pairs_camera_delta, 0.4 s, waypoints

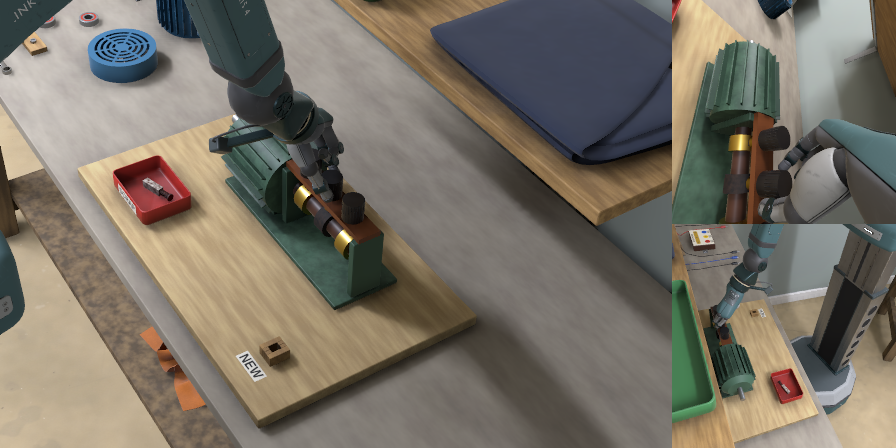R -8 -59 1485, 34 78 53, 20 -61 77, 22, tips 15 21 124, 15 72 126, 7 43 74. Camera 1979, 3 -73 -68

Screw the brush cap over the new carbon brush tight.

position x=+0 y=+0 z=+0 rotation rx=+0.0 ry=+0.0 rz=+0.1 grip=-8 thumb thumb_x=+0 thumb_y=+5 thumb_z=+0 index index_x=+0 index_y=-6 index_z=+0 middle middle_x=+0 middle_y=+0 middle_z=+0
